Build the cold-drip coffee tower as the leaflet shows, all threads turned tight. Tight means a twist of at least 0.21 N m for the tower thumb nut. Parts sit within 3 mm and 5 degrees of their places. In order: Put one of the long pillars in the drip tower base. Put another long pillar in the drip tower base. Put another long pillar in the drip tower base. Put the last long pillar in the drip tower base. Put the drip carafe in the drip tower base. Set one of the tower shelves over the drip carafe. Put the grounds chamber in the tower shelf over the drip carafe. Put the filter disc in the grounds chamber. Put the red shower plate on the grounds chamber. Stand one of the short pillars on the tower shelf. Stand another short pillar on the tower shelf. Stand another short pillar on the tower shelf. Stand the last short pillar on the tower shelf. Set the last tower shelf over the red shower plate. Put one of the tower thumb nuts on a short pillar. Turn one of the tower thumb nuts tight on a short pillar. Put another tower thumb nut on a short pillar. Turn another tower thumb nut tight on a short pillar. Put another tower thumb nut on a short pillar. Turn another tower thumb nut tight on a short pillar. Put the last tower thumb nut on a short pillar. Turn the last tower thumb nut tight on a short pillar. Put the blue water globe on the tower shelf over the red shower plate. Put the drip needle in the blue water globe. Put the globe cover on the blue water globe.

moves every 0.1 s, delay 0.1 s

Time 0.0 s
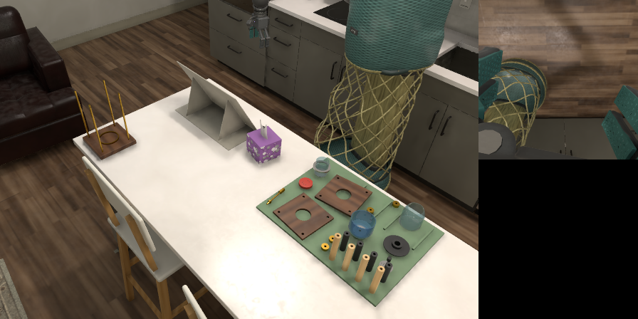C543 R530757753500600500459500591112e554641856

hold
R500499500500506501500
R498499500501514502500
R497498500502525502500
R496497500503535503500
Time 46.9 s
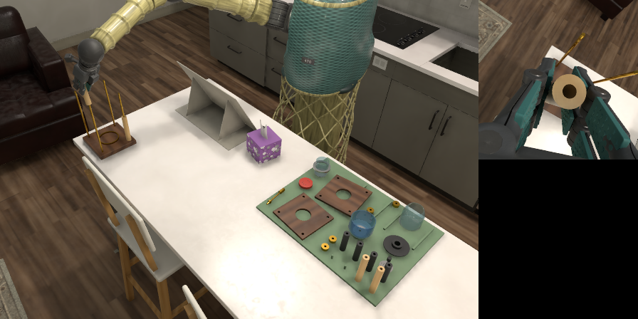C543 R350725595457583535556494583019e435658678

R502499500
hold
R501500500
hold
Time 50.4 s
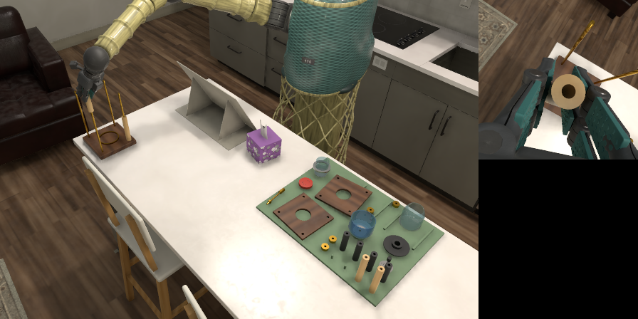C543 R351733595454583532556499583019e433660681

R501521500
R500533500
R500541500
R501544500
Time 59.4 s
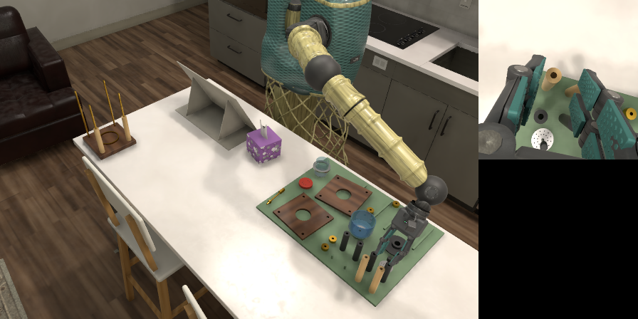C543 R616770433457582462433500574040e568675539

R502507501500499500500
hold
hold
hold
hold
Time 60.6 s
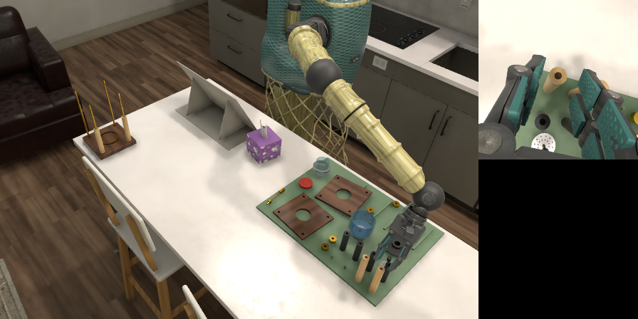C543 R615775431457582461432500574040e569679538

R491522491
R496521497
R500516500
R501511501
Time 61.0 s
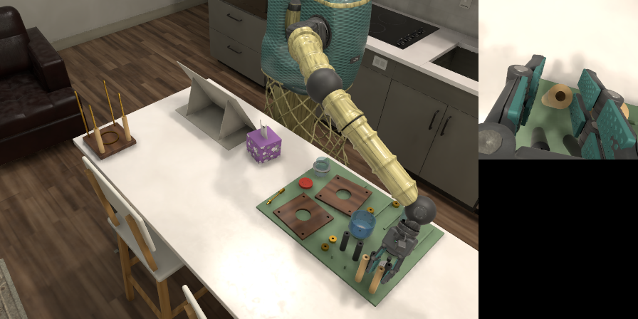C543 R611785427458582462433500574040e570686537

R501505501
hold
hold
R500499500500500500460
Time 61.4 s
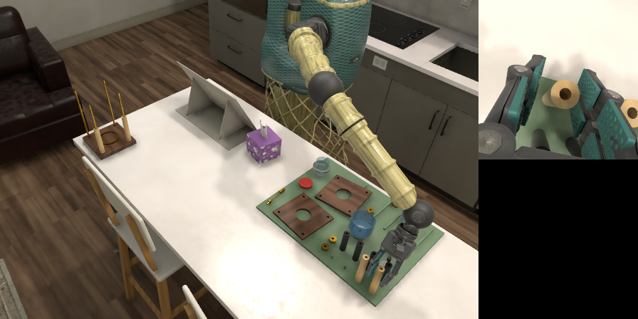C543 R611789427458582461432500574040e571688537

hold
hold
hold
hold
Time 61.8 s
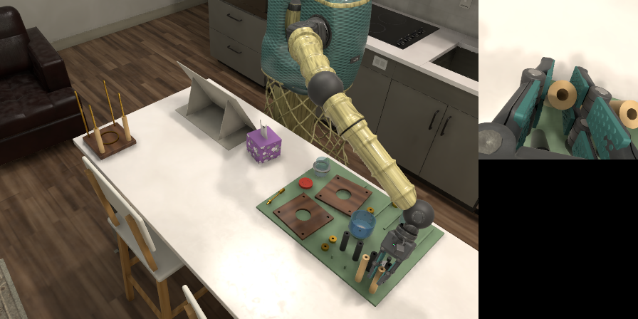C543 R611788427457582462432500574021e571688537

hold
R500486501
R500473501
R500461502
R500455502500499500500
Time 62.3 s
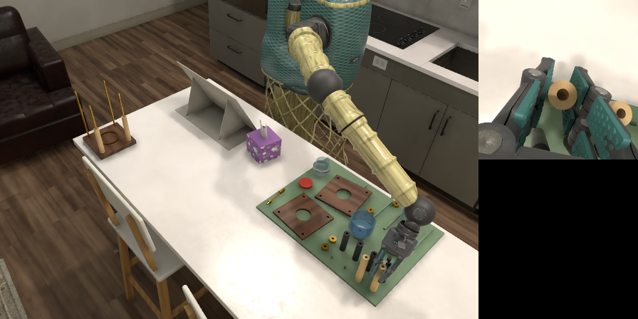C543 R611783427458582461432500574021e570685537

R500450502500498500500
R499446503501497501500
R498441504501495501500
R497438505501494501500
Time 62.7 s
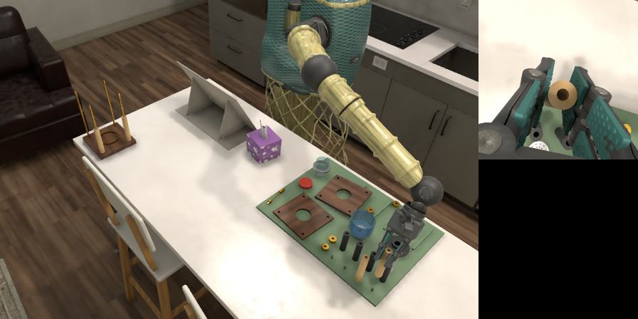C543 R611762427459582460430499571021e564673540

R496437505502494502500
R497437505502494502500
R498443504501494501500
R498451504501495501500
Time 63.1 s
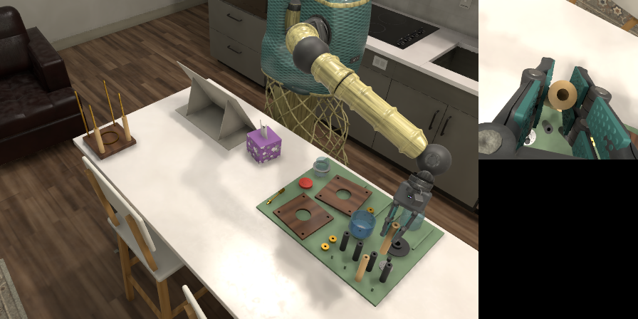C543 R609734429461582458423497564021e557660545

R498463503501497501500
R499475502500498501500
R500488501500499501500
hold
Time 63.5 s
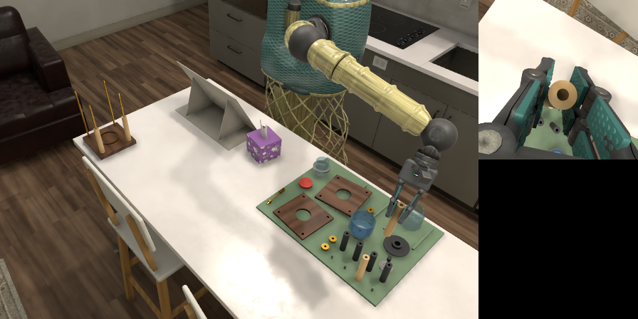C543 R608717430463582456420495560021e553654548

hold
hold
hold
B500500499
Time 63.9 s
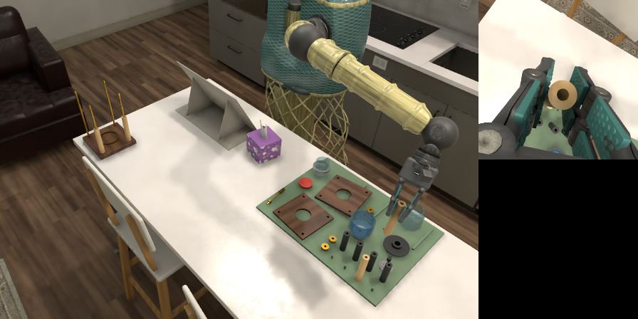C543 R608716430462582457420495559021e554653548

B500500493
B500500485
B500500477
R497499501 B500500469
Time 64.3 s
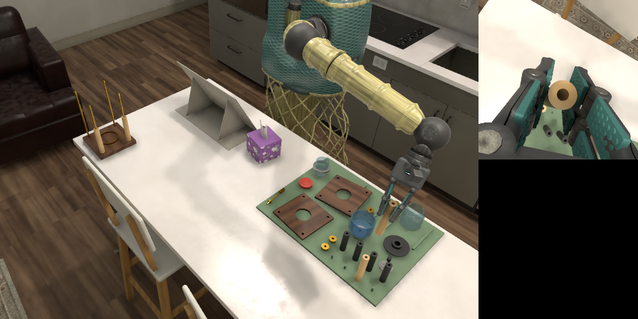C543 R600716430461582458422495562021e550653549

B500500461
R499499501 B500500454
B500500448
R499499501 B500500442
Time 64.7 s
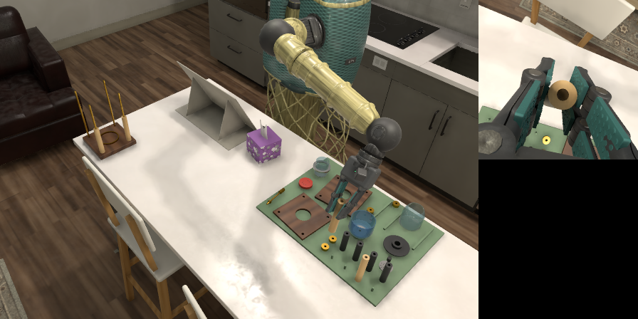C543 R563716433456582463430495571021e531653557

B500500437
B500500432
R500498502 B500500428
B500500424
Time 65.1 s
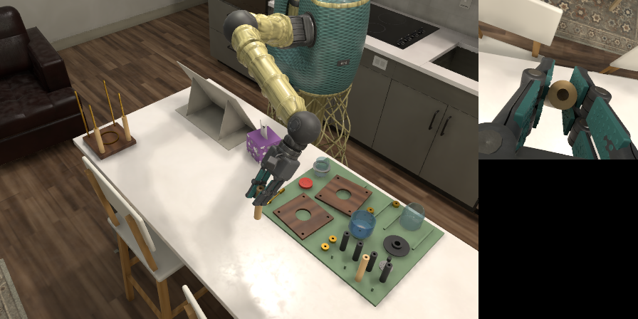C543 R508717447450582473446495584021e502653574

B500500422
B500500420
R501499501 B500500419
B500500418
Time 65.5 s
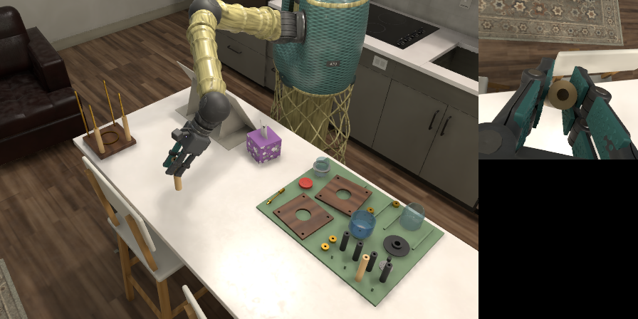C543 R446716478445582486468495594021e472653602

B500500419
B500500420
B500500423
R502498500 B500500426
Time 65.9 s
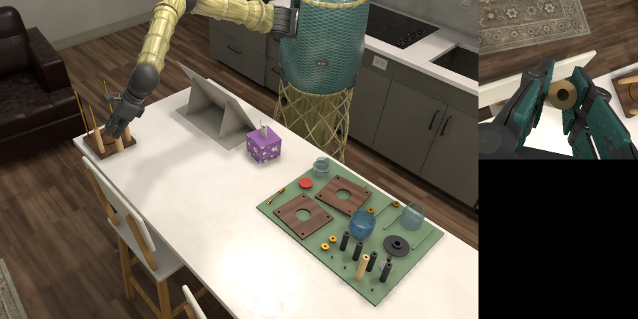C543 R393717525443582500492495600021e448653638

B500500429
B500500434
B500500439
R503499499 B500500444
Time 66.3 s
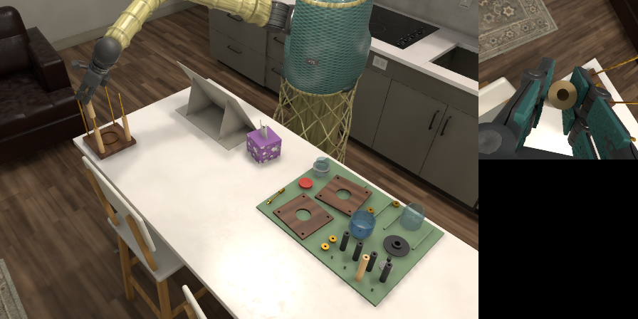C543 R358716573444582512513495599021e436653674

B500500451
R502498498 B500500458
B500500465
R502499498 B500500472
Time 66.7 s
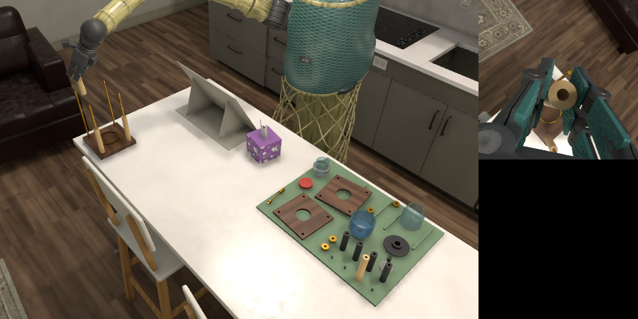C543 R341716610446582520527495596021e432653700

B500500480
R502499498 B500500488
R502499497
hold
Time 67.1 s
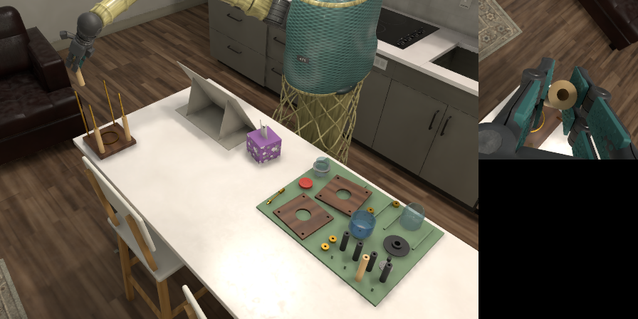C543 R336716624447582522532495594021e432653711

hold
hold
hold
R495501497
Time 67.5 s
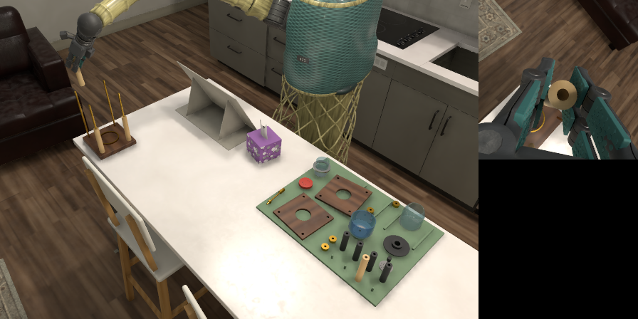C543 R336716623447582523532495594021e432653711

R490503493
R486505490500501501500
R484505490
R489506493
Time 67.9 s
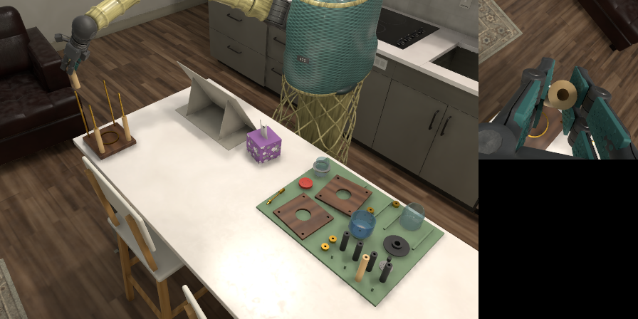C543 R331718620447582523533495594021e432656706

R495506497
hold
R501499500
hold
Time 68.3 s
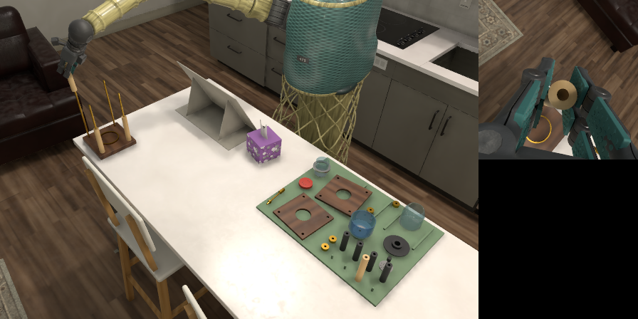C543 R328721619447582523533495594021e431659701

hold
R501499500500501500500
R501499500
hold
R502499499
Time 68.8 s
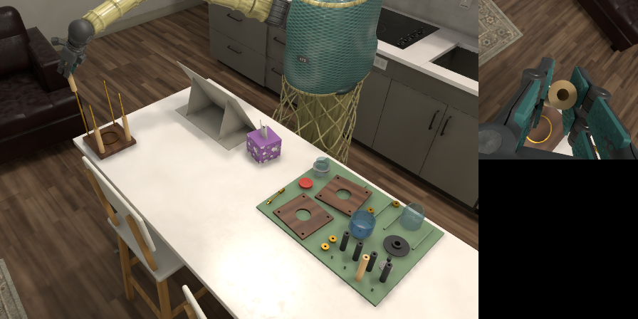C543 R328721619447582523534495594021e431659701

R502499499
hold
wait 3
R501499501
hold
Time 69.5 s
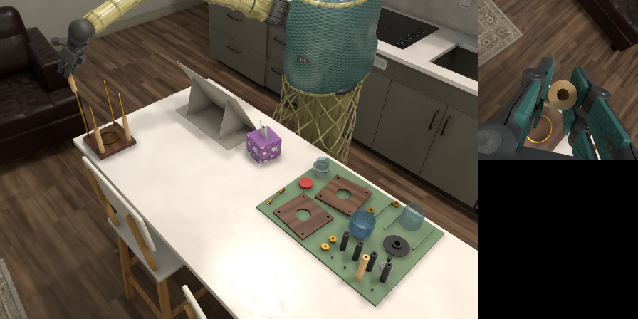C543 R328721619447582523534495594021e431659701

R501499501
hold
hold
hold
R501499499
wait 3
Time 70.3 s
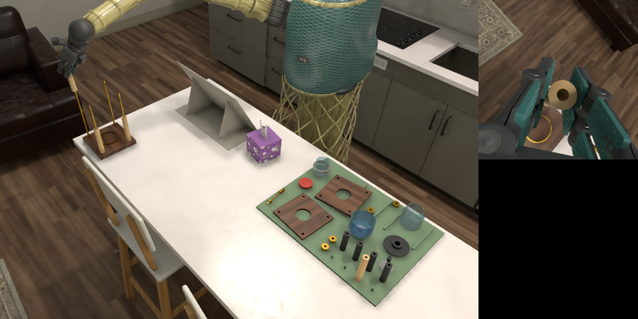C543 R328721619447582523534495594021e431659701

R502502500
R502505500499500500500
R501506499
R500506498
R500507498
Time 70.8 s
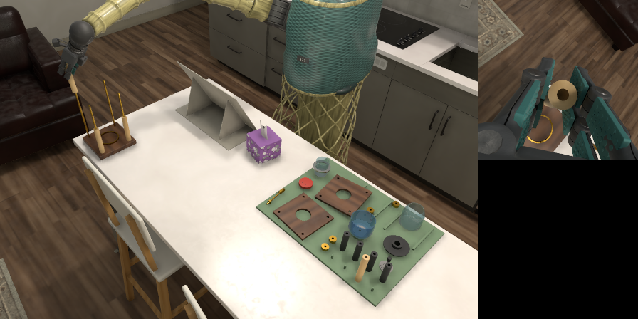C543 R328723619447582523534496594021e431660702

R501507499
R502507502497499501500
R503507505494499502500
R502504505
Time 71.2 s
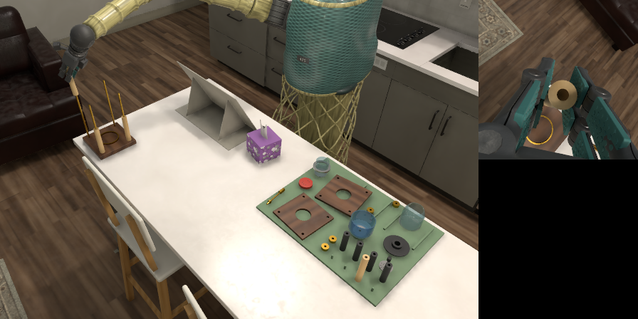C543 R329726619447582522534496594021e430661703

hold
hold
hold
R501499501500501500500
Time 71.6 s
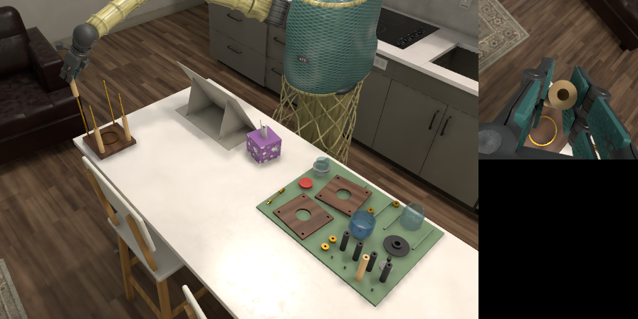C543 R329727620446582519533501594021e430660707

R501499502
R501505501
R501516500
R501528499
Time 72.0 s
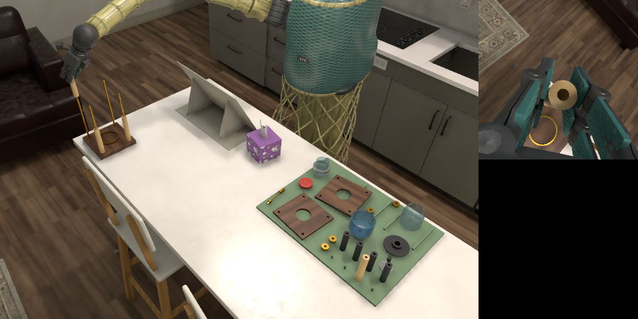C543 R329728621446582518534501594021e429661707

R501538499
R501545499
R501546500
R501545500
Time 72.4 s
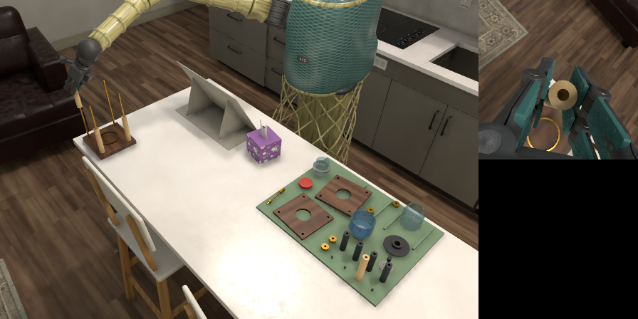C543 R329744620446582519534500594021e428667705

R501545500
R501545500
R501545500
R501542500
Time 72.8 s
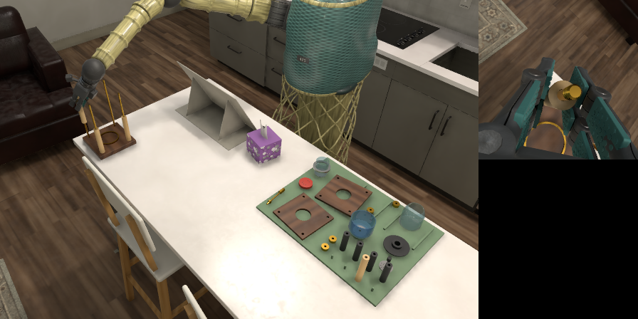C543 R329765620446582519534500594021e426676702

R501537500
R501529500
R501520500
R501511500
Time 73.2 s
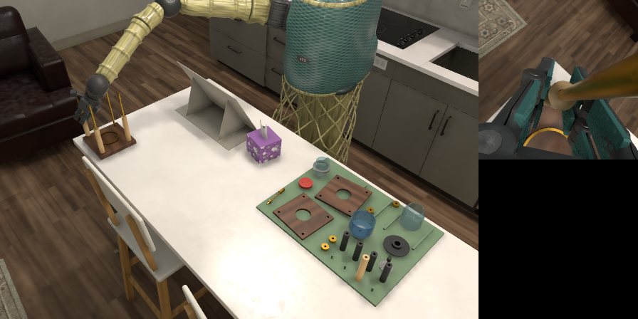C543 R329782620446582519534500594021e425684698

hold
hold
R501500500500500500519
hold
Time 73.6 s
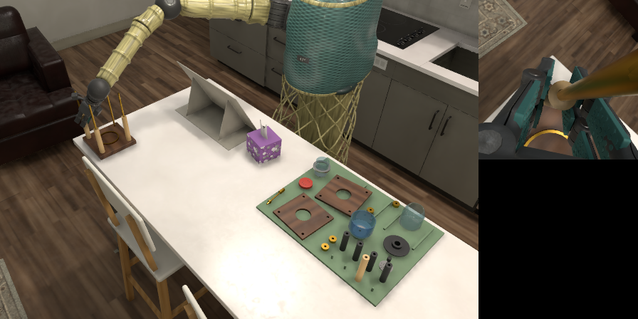C543 R329785620446582519534501594021e425686698

hold
hold
R501492499
R502479499
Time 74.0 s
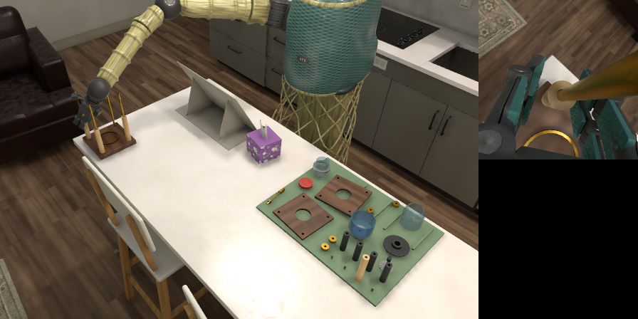C543 R329785620446582519534501594040e425686698

R503464499
R504453499
R504449499
R504448499
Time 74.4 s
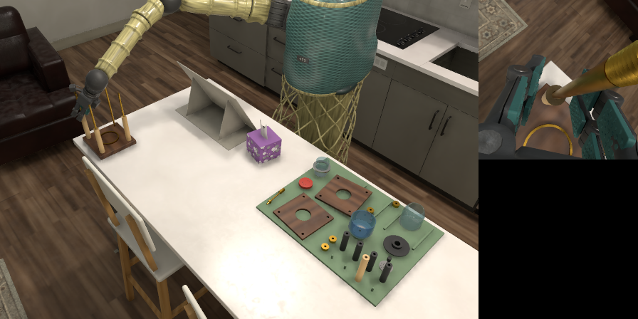C543 R330771620446582519534501594040e425678701

R504449499
R504448499
R511452491500498500500
R523460475500496500500
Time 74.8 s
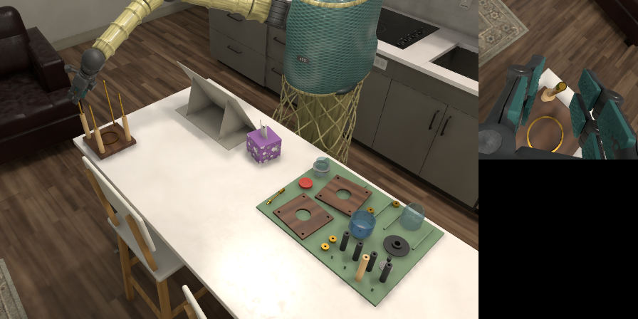C543 R331748619446582519534501594040e427668705

R533468461500494500500
R538474454501492500500
R540485453501492500500
R541499453500492500500
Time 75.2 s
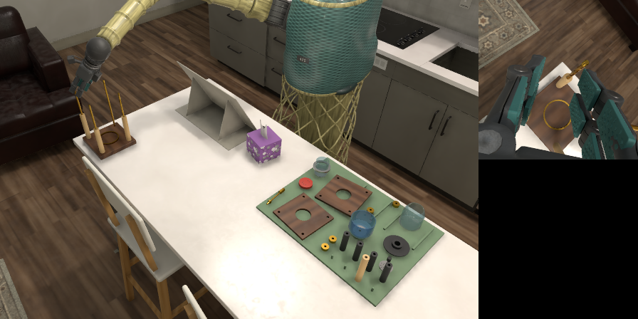C543 R344733605445582514525501597040e431659701

R537517456500492500500
R532536461500493500500
R525547469500495500500
R519548477500497500500
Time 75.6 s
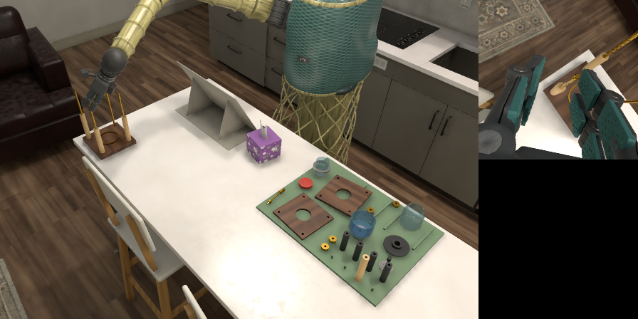C543 R360740586443582508514500599040e435660689

R515539484
R511527489499499500500
R507515493
hold
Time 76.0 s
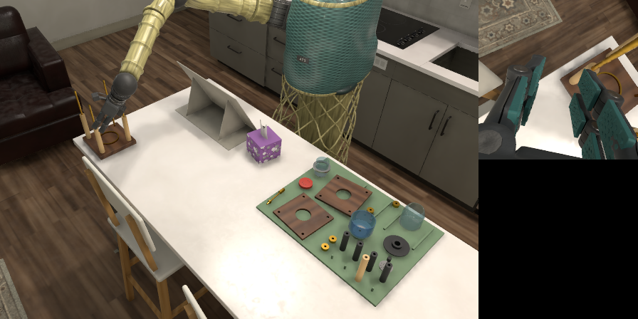C543 R367758577443582506511500599040e435667681

R501500500
hold
hold
B500500502
